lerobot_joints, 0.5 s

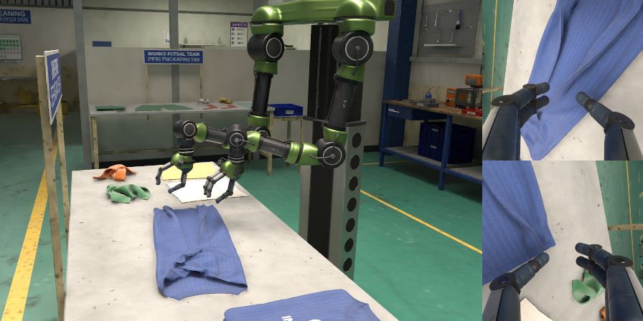R joints 7 1 106 8 -105 31, 542 -287 915, 56 -26 -79, 60 -53 60, 40, tips 0 -29 145, 12 27 147, -12 28 146. L joints -37 3 103 8 -105 32, 476 -56 919, 59 -17 -79, -80 2 -60, 40, tips 0 29 146, 12 -28 146, -12 -28 147. Torso joints 708. Base. Camera 1435 1236 1441, -63 -74 -23, -77 64 1
{"right_j1.pos": 6.7, "right_j2.pos": 0.6, "right_j3.pos": 105.6, "right_j4.pos": 8.3, "right_j5.pos": -104.6, "right_j6.pos": 30.7, "right_grip.pos": 31, "right_thumb_x.pos": 0.0, "right_thumb_y.pos": -29.2, "right_thumb_z.pos": 145.2, "right_index_x.pos": 11.5, "right_index_y.pos": 27.4, "right_index_z.pos": 146.7, "right_middle_x.pos": -11.5, "right_middle_y.pos": 27.5, "right_middle_z.pos": 146.4, "left_j1.pos": -36.9, "left_j2.pos": 3.2, "left_j3.pos": 103.2, "left_j4.pos": 7.9, "left_j5.pos": -104.8, "left_j6.pos": 32.1, "left_grip.pos": 31, "left_thumb_x.pos": 0.0, "left_thumb_y.pos": 29.0, "left_thumb_z.pos": 145.8, "left_index_x.pos": 11.5, "left_index_y.pos": -27.8, "left_index_z.pos": 146.5, "left_middle_x.pos": -11.5, "left_middle_y.pos": -27.8, "left_middle_z.pos": 146.9, "t1.pos": 707.7, "forward.pos": 0.0, "left.pos": 0.0, "turn_left.pos": 0.0}

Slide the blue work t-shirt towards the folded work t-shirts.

{"right_j1.pos": 10.5, "right_j2.pos": 4.3, "right_j3.pos": 100.6, "right_j4.pos": 20.3, "right_j5.pos": -104.0, "right_j6.pos": 46.8, "right_grip.pos": 32, "right_thumb_x.pos": 0.0, "right_thumb_y.pos": -29.6, "right_thumb_z.pos": 145.4, "right_index_x.pos": 11.5, "right_index_y.pos": 27.7, "right_index_z.pos": 146.8, "right_middle_x.pos": -11.5, "right_middle_y.pos": 27.5, "right_middle_z.pos": 146.5, "left_j1.pos": -41.9, "left_j2.pos": 6.6, "left_j3.pos": 98.2, "left_j4.pos": 19.6, "left_j5.pos": -101.0, "left_j6.pos": 56.0, "left_grip.pos": 32, "left_thumb_x.pos": 0.0, "left_thumb_y.pos": 29.2, "left_thumb_z.pos": 145.9, "left_index_x.pos": 11.5, "left_index_y.pos": -28.1, "left_index_z.pos": 145.8, "left_middle_x.pos": -11.5, "left_middle_y.pos": -27.7, "left_middle_z.pos": 146.9, "t1.pos": 707.7, "forward.pos": 0.0, "left.pos": -0.1, "turn_left.pos": 0.0}
